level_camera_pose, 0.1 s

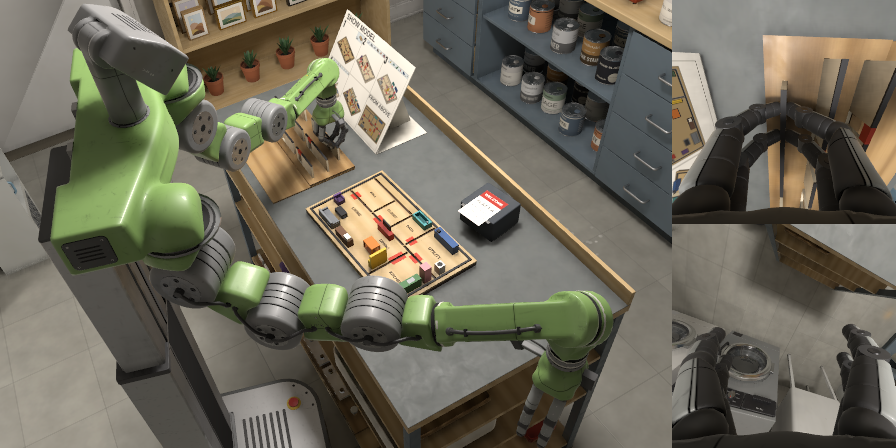R 271 1054 533, 0 100 0, 61 0 79, 126, tips 18 -74 147, 18 74 147, -18 74 147, -18 -74 147. L -139 1291 1560, 0 100 0, -88 0 -47, 0, tips 18 7 146, 18 -9 146, -18 -9 146, -18 7 146. Base. Camera 1353, -7 73 68, 100 10 0
R568764383500600500561500579126t500500500i500500500m500500500r500500500 L465823640500600500412500453000t500500500i500500500m500500500r500500500 B500500500

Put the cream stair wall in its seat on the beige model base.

L466819640500600500412500453000t500486493i500519490m500520490r500482490
